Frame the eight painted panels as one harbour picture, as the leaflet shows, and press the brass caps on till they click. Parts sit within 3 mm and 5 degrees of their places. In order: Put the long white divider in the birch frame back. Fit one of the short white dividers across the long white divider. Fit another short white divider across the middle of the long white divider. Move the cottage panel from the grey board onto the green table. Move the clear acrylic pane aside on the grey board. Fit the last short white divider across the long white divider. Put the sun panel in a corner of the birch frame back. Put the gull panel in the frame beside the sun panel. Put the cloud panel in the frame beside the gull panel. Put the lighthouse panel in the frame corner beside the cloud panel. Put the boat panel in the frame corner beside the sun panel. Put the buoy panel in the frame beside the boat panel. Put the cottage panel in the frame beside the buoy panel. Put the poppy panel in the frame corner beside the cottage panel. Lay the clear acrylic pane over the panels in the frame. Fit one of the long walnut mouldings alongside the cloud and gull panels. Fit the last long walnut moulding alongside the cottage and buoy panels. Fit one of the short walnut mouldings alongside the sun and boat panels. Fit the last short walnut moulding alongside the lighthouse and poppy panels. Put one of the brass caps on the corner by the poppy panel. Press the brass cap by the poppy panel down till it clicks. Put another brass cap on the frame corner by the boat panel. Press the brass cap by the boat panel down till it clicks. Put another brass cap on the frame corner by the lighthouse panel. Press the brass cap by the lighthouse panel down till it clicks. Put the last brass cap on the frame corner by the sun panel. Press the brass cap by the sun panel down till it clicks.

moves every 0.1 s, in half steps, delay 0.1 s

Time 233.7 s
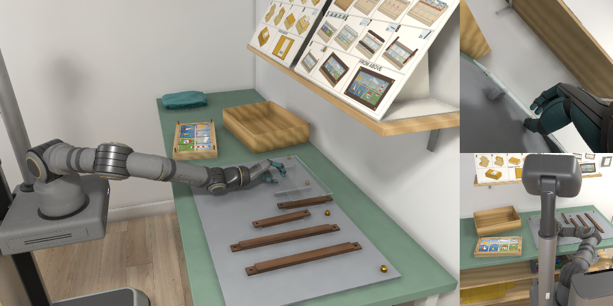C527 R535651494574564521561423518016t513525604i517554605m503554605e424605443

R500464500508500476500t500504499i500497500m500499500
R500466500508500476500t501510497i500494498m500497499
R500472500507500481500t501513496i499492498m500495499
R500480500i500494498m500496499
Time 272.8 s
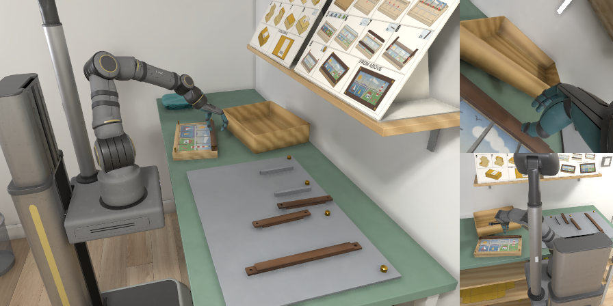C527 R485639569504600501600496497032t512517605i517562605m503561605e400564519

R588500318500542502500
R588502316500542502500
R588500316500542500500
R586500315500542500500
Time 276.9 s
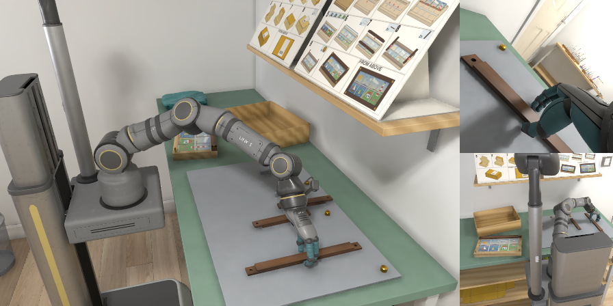C527 R540653406500600499526499403032t512517605i517562605m504561605e470590479

Rt500504500i500497500m500497500
Rt500506500i500495500m500495500
Ri500495500m500495500
Rt500505500i500495500m500495500
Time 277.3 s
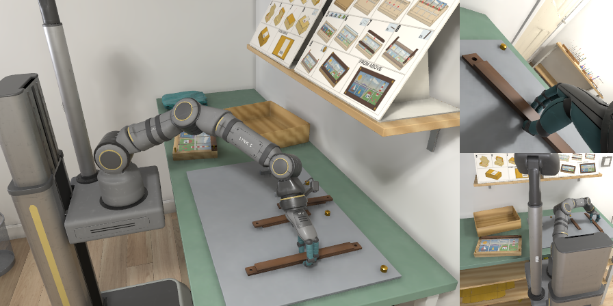C527 R540653406500600499526499403024t512521605i517558605m504558605e470591479

Rt500505500i500495500m500495500
Rt500500499i501495500m500497500
Rt500504499i500498499m500499499
Rt501511497i500495498m500497498
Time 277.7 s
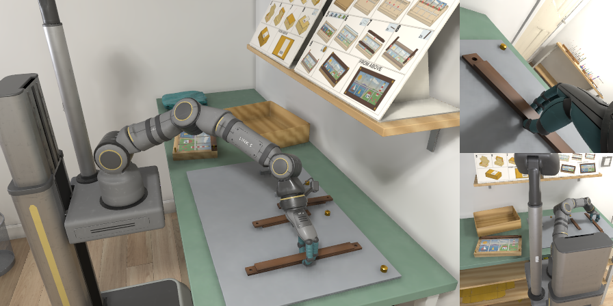C527 R540653406500600499526499403020t512522605i518554606m504554606e470591479

Rt502518495i499492497m500496498
Rt502518495i500490497m500495498
Rm500494498
Rt501516495
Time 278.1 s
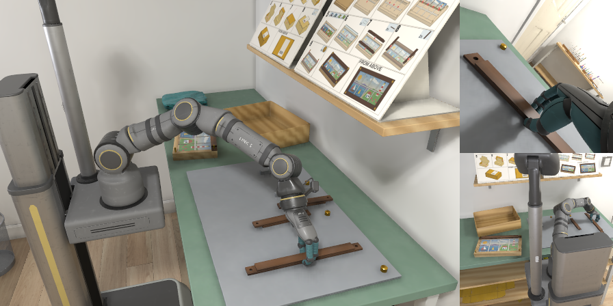C527 R540653406500600499526499403017t513525604i518554605m504555605e470591479

Ri499490497
hold
hold
R500486500
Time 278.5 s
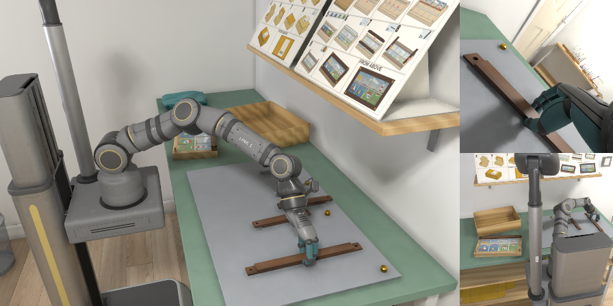C527 R540653406500600499526499403017t513525604i517554605m504555605e470591479

R500470500
R500442500
R500416502
R502398512500498500500
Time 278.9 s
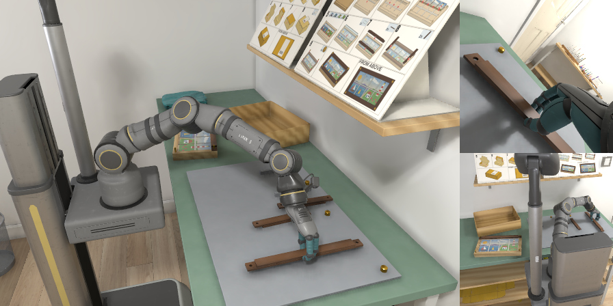C527 R540649406500600499526499403017t513525604i517554605m504555605e470589479

R503394532502494500500
R509418576502484500500
R513448620500474500500
R515476658500466500500e459450590
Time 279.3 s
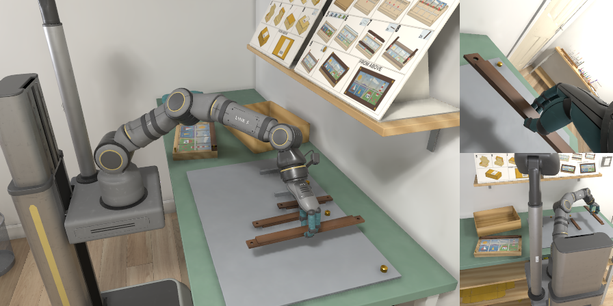C527 R541634412500600500530500405017t513525604i517554605m504555605e467584480

R517492678500462502500
R518498688500460502500
R517500690500458502500
R515500692500458500500
